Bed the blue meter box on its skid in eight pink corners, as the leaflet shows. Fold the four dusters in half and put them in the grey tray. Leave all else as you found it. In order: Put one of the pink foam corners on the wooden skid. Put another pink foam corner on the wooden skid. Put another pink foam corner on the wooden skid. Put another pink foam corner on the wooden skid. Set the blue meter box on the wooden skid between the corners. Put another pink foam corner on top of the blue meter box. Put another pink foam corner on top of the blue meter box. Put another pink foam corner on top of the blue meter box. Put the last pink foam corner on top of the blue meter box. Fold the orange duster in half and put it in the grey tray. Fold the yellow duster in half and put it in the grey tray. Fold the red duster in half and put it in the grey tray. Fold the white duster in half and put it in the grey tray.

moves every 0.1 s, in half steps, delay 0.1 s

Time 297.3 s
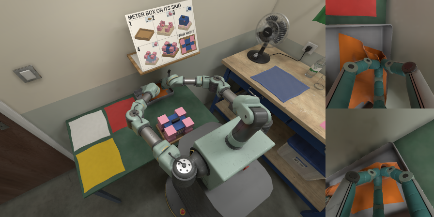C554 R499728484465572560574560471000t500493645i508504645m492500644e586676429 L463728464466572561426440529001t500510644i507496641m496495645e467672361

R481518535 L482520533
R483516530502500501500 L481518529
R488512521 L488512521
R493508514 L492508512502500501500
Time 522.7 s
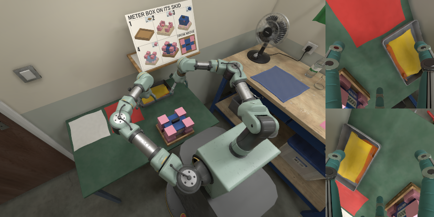C554 R524701454486596523548527417142t500419646i571541646m429541646e599643423 L467700420486596523452472583142t500582647i571459647m429459647e451647338

B499542500
L495498493 B499549500
B499555500
B499561499
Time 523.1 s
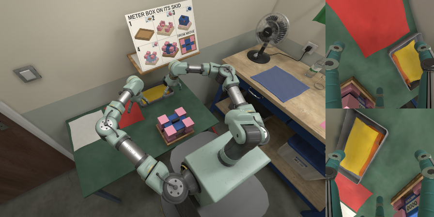C554 R507701444486596523549527417142t500419646i571541646m429541646e582643413 L450701410486596524452472583142t500582647i571459647m429459647e434647327

B498566499
B498569499
B498570499
B498570499
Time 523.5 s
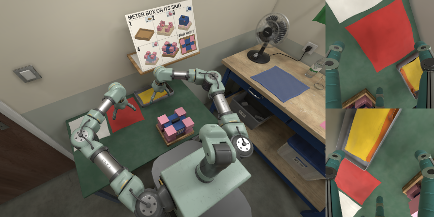C554 R484701430486596523548527417142t500419646i571541646m429541646e559643398 L427701396486596524452472583142t500582647i571459647m429459647e410647313

B498569500
B499566500
B499562499
B499557499
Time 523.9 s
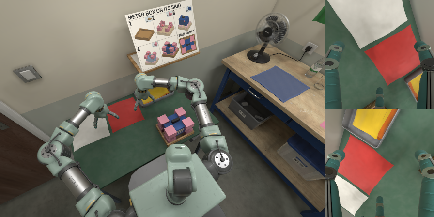C554 R460700415487596524548527417142t500419646i571541646m429541646e535643384 L402701381486596524452472583142t500582647i571459647m429459647e386647299

B499551499
B499543500
B499535500
B499526500
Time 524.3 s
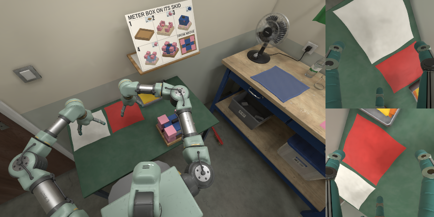C554 R442700404487596524548527417142t500419646i571541646m429541646e519643374 L385701371486596524452472583142t500582647i571459647m429459647e370647289

B499516499
B500507500
L506496501
hold
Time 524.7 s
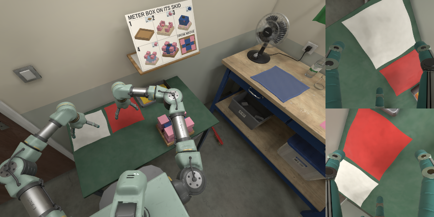C554 R438700401487596524548527417142t500419646i571541646m429541646e515643372 L380701368486596524452472583142t500582647i571459647m429459647e366647287

hold
hold
hold
hold
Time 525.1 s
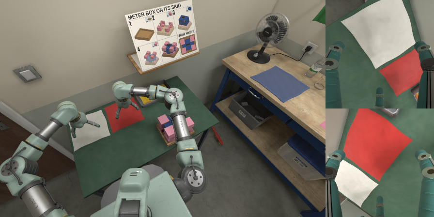C554 R438701402486596523548527417142t500419646i571541646m429541646e515643372 L381701369486596524452472583142t500582647i571459647m429459647e366647287

hold
hold
R499506502 L499506502
R495516506498500499500 L493516505498500499500
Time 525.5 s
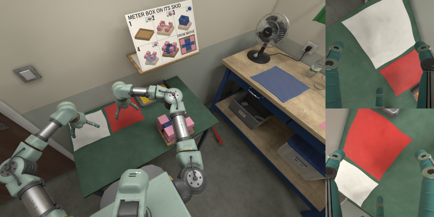C554 R438701401486596524548527417142t500419646i571541646m429541646e515644372 L380701368486596524452472583142t500582647i571459647m429459647e366647287

R488530512496500498500 L488530512496500498500
R483542516495500497500 L483540516495500497500
R478556523495500497500 L477556520495500497500
R475566528495500497500 L472564524495498497500
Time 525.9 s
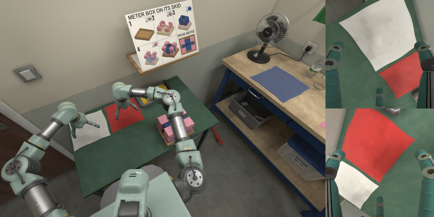C554 R436707404488597521548524416142t500419646i571541646m429541646e510649372 L378707371487597521452475584142t500582647i571459647m429459647e368652290

R472572531495500497500 L471574528494498495500
R472576531494500495500 L470576530494498495500
R476576526 L474576525495500497500
R482574518496500498500 L482572518496500498500
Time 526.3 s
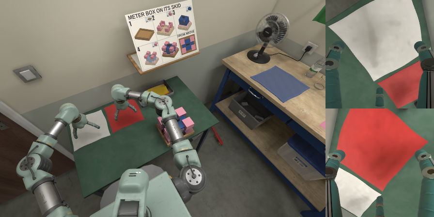C554 R430720410490598517549519415142t500419646i571541646m429541646e498659369 L372721376490598517450481585142t500582647i571459647m429459647e374662296

R490566511498500499500 L488564510
R496556505 L494556504498500499500
R499546502 L497546501
R501536498 L501536498
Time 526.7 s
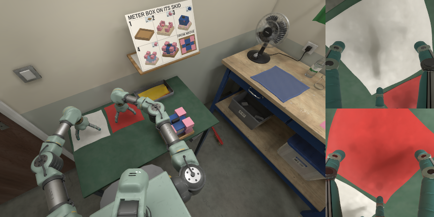C554 R428733412491599515549517415142t500419646i571541646m429541646e493667366 L370733379491599515450483585142t500582647i571459647m429459647e378669299

R501526498 L504526497
R502514496 L502514496
L502506496
hold
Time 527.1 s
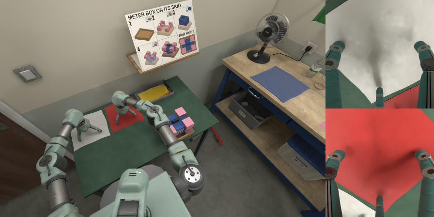C554 R428738413491598515549518415142t500419646i571541646m429541646e492669365 L370738379491599515450483585142t500582647i571459647m429459647e379671300

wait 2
R504496497
hold
R504498497
R502500496 L502498496
R502502496 L502500496
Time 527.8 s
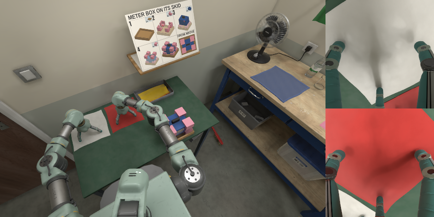C554 R428738413491598515549518415142t500419646i571541646m429541646e492669365 L370738379491599515450483585142t500582647i571459647m429459647e379671300

R502502496 L502502496
R504502497 L501502498
R504502497 L501502498
R502502496 L501502498
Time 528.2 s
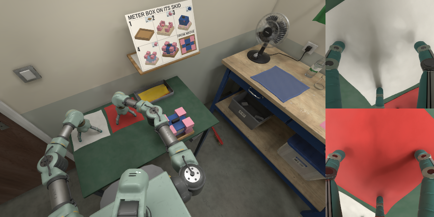C554 R428739413491598515549518415142t500419646i571541646m429541646e492670365 L370739379491599515450483585142t500582647i571459647m429459647e380672300

R502502496 L502504496
R502504496
Lm501501500
R503502495 L504502495
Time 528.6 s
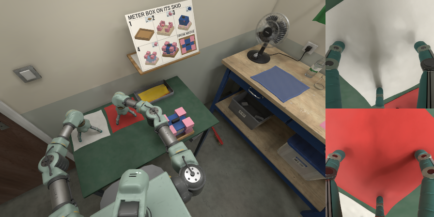C554 R428739413491598515549518415142t500419646i571541646m429541646e491670364 L370739379492599515450483585142t500582647i571459647m429459647e380672300

R506502492 L506502492
R511502483500500500500 L511502483i499500500m501500500
R519504471 L517504470
R525504459498500499500i499502500m501501500 L523506458
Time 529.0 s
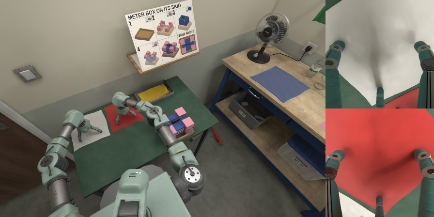C554 R428739412491598515549517415142t500419646i572539647m429539647e494670366 L370739378492599515450483585142t500582647i572461647m429462647e377672298

R532506449i499503500m501503500 L530508448498500499500i499497499m500496499
R533508442i499505500m501504500 L533508442i499496499m500495499
R534510443498500499500m501505500 L533510441i499495499m501494499
R533512442i498506500 L533512442498500499500i499494499m501493499
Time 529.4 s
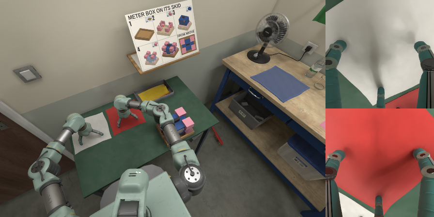C554 R433740404492599515549517415142t500419646i572537647m429538647e504669370 L375739370492599515450483585142t500582647i571462647m428463647e370672291

R534512443496500498500i498507499m501506499 L533512442496500498500i499494499
R533514441i498508499m501507499 L535514442i499493499m502492499
R536514440496498498500i498509498 L536514440i498492500
R536514440m501508499 L536514440496500498500i498492500m502492500
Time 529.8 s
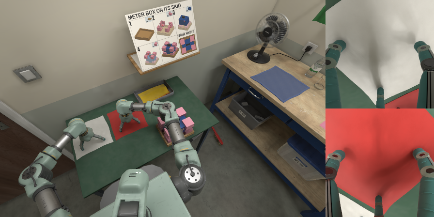C554 R438740395492599514550516415142t500419646i572537647m428538647e511668372 L380740361492599514450484585142t500582647i572462646m428461646e365672285

R537514438496500498500i498510498m502508499 L534514439i497491500
R534514439496500498500m502509499 L536514440
R534514439i498509499m503509499 L535516437498498499500i497490499m502492499
R534514439 L538516436496498498500
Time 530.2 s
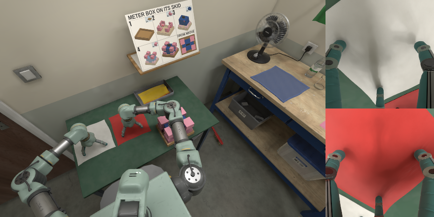C554 R443740386493599512550514415142t500419646i571540646m428539647e517668373 L385740352493599513450485585142t500582647i571462647m428460647e361671280

R537512438498500499500i498508500 L536516435i498489499
R537514438496500498500m503508499 L538514436i498489498
R537514438 L536514435i498489498m503493499
R537514438496500498500 L538514436498500499500
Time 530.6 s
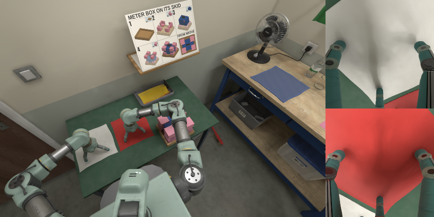C554 R448740377493599511551513415142t500419646i572541646m429542646e522667373 L391740343493599511449487585142t500582647i571459647m428459646e359670276

R537512438i496508500 L535514437496500498500
R537512438498498499500 L537514438
R537512438498498499500 L535512437
R537512438m501505500 L535512437498500499500i497494500m503494500
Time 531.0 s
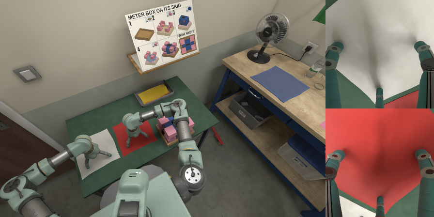C554 R454740367494599510552512415142t500418646i572542647m430542646e525666374 L396740334494599510449488585142t500582647i571456646m429459646e357669273

R538512436496500498500 L535512437i497495500
R538512436i495506500 L537512438498500499500i497495500
R537512438i495505499 L538512436i497495500
R537510438498500499500 L536512435496500498500m503495500
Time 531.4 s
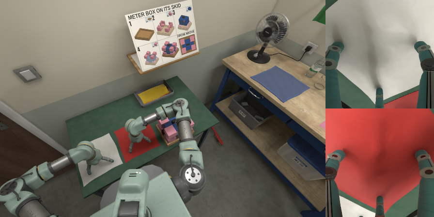C554 R459740358495599509552510415142t500418646i571542647m429542647e528665374 L402740325494599509449489585142t500582647i571457646m429458646e355669271

R535510437m502505499 L536512435i497495500
R536510435498500499500 L536510435
R537508438498500499500 L536510435498498499500m503495501
R535508442i497505500 L533510441
